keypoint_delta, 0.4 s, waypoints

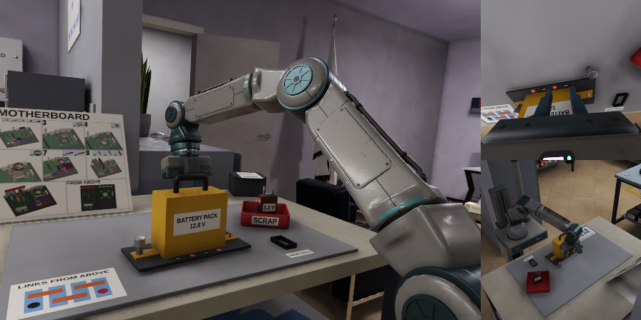R -106 210 750, 15 95 -27, 87 0 49, 34. Base. Camera 289, 1 12 99, 100 -6 0

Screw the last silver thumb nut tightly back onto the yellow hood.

R568509550465500510478500471 B500500500
